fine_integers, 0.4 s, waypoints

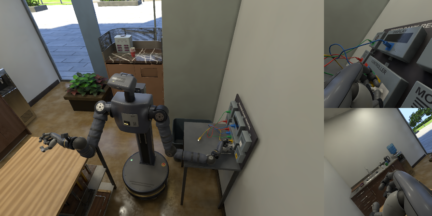R 505 -375 449, 63 -76 -16, -73 -65 23, 17, tips 17 24 106, 17 69 107, 6 43 74, -10 41 66, -21 39 60. L 42 783 90, -27 96 -11, 91 22 -36, 0, tips 15 -35 106, 18 -56 110, 6 -46 62, -11 -43 55, -22 -42 50. Base. Camera 932 411 1142, -76 -16 -63, -17 98 -3
50548,-37463,44947,18786,-6338,14271,1712,1720,2424,10611,1698,6927,10744,602,4345,7417,-955,4050,6589,-2098,3894,5973,4172,78319,9038,-12826,-11662,-6844,48,1467,-3523,10607,1841,-5590,11005,646,-4551,6224,-1059,-4333,5537,-2244,-4199,5047,0,0,0

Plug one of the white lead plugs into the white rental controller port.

50554,-37422,44954,18785,-6337,14270,1733,1658,2496,10564,1638,6966,10742,599,4345,7407,-958,4055,6568,-2076,3887,5979,4140,78260,8734,-12842,-11689,-6843,0,1839,-4637,10081,2139,-4275,10219,651,-4494,6263,-1080,-4353,5534,-2125,-4147,5096,0,0,0
